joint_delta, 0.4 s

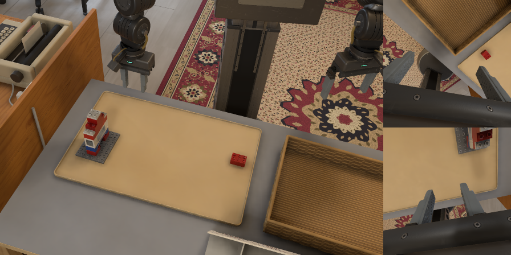R joints 122 58 -124 117 -77 12 -19, 443 -411 221, 0 0 -100, -27 -96 0, 46. L joints 138 11 -139 102 -44 39 -166, 527 161 333, 0 0 -100, 31 -95 0, 110. Torso joints 757. Camera 1373 -275 1087, -67 3 -74, -3 100 7

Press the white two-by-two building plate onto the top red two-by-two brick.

done
